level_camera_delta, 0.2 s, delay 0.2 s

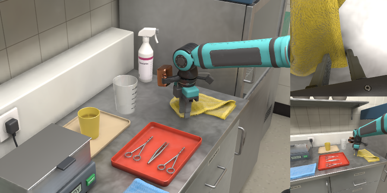R 153 813 1315, 0 100 0, 36 0 -93, 30. Camera 829, 0 49 87, 100 -1 0

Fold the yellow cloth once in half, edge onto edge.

R500501500500500500494
